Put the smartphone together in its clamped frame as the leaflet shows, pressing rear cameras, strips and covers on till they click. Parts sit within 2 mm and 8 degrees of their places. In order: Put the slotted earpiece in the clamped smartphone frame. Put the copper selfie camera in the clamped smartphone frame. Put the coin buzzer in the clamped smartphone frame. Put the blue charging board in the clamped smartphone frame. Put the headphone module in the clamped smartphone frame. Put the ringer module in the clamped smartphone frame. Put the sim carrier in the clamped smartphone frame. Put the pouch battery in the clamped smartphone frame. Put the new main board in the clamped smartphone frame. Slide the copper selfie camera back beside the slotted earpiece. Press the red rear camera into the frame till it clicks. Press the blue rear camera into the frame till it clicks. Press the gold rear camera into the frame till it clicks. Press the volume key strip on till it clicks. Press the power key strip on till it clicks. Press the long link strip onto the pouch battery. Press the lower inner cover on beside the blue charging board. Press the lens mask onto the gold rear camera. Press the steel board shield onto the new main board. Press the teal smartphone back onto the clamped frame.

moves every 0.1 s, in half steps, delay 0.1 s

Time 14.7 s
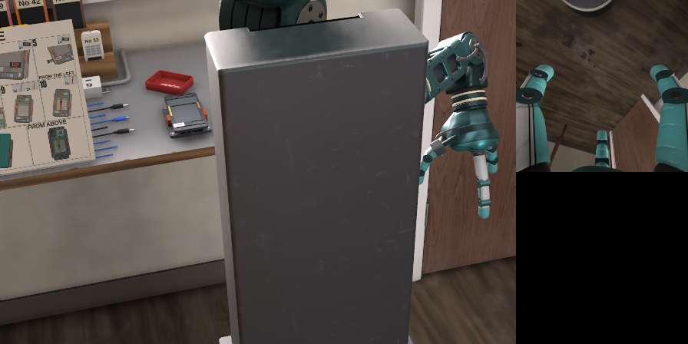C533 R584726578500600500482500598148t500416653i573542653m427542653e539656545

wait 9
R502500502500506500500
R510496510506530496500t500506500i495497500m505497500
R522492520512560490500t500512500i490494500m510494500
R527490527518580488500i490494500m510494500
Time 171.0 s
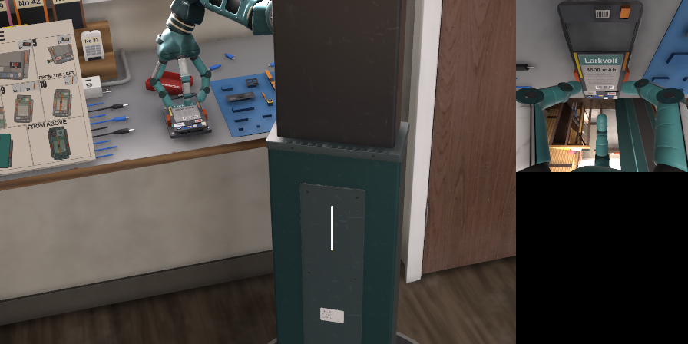C533 R450727675509590458594479474065t500458649i535520649m466520649e510668650

hold
hold
R517498503503498501500t500502500i498499499m501499499
R538498506507494501500t500507498i491495497m509495497
R565504511513490498500t500502500i497498500m502499500
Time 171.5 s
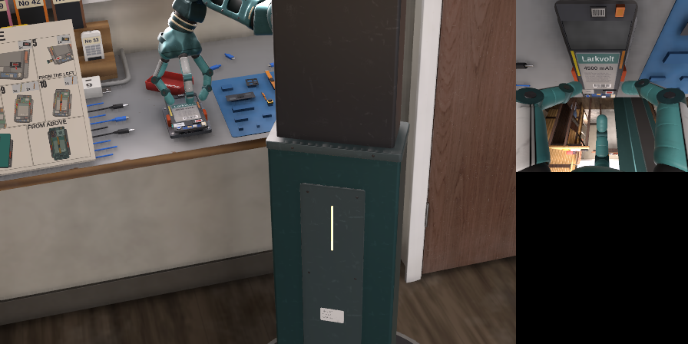C533 R454726676509591460595480475060t500461648i533519648m467519648e513670649

R584510513517488498500t500507498i491495497m509495497
R601512516519486498500t500497499i504502499m496502499
R610512516519484498500
R611514518521482497500
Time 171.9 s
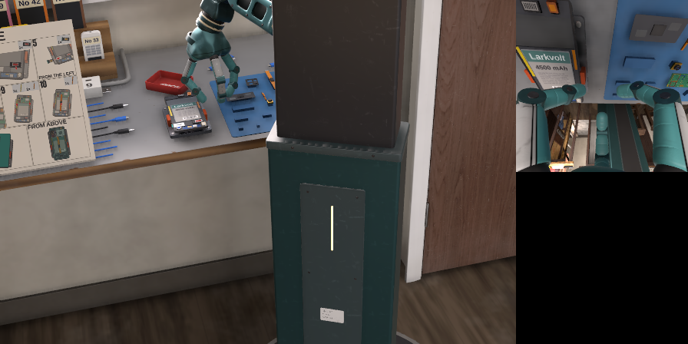C533 R471728679513595472596481481053t500464646i530517646m471517646e522674643

R611516518521482497500
R608514517520484495500
R601512516520484495500
R589512515517486494500
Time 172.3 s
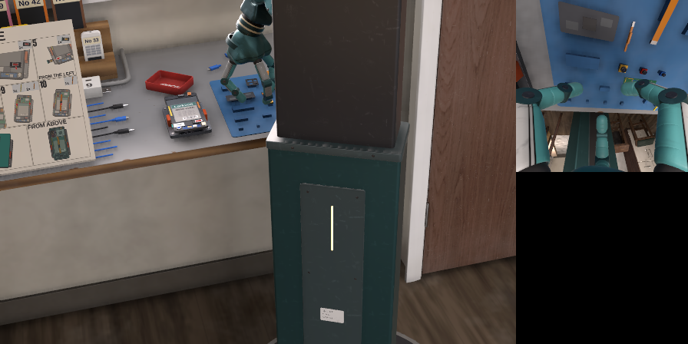C533 R496732683517598490598482491062t500461646i534520646m466519646e536678630

R572510512513488496500
R551510509509492496500
R531512505507496497500
R514508502
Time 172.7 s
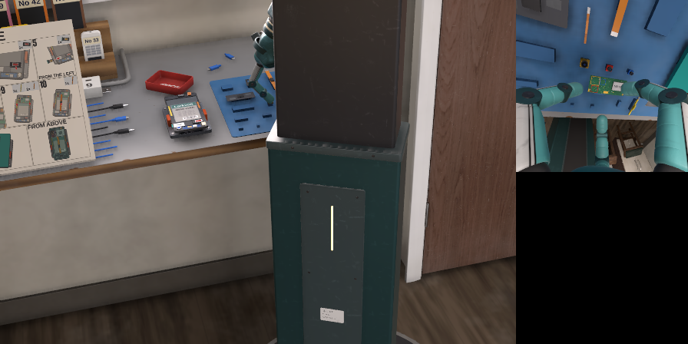C533 R508734685520598499598480495062t500461646i534520646m466520646e539678624

hold
hold
hold
R500508500499498498500
R501516502
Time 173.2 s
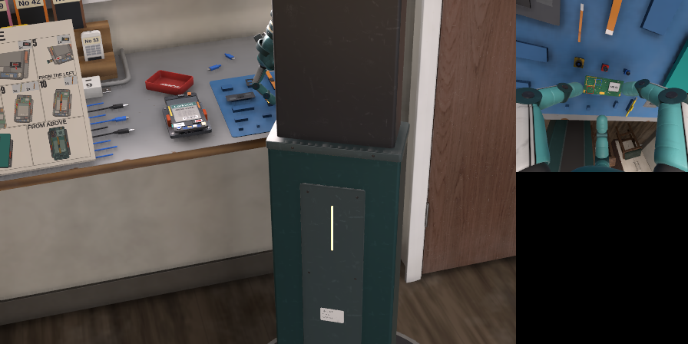C533 R509735685521598499598479496062t500461646i534520646m466520646e539678624

R499518503
R500518500
R500514500
R500510500
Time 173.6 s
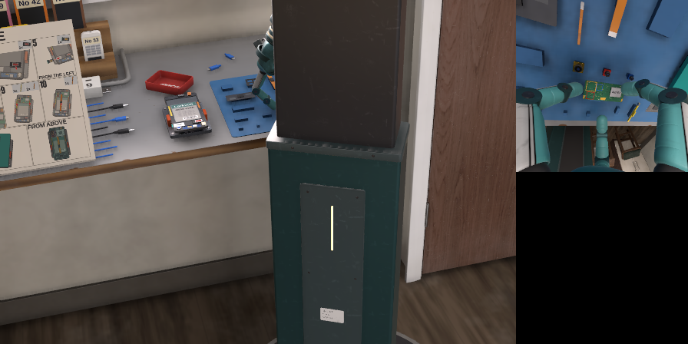C533 R509738685521598499598479496062t500461646i534520646m466520646e539678624

R502504499
R504502500
R507502501
R508502503
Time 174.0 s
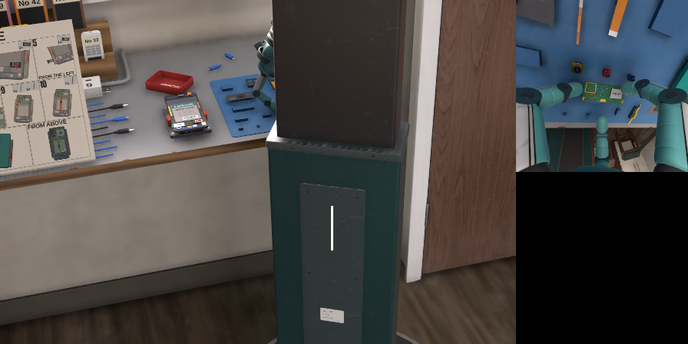C533 R509739686521598499598479496062t500461646i534520646m466520646e539678624

R510502502
R512502501
R510502502
R508502503
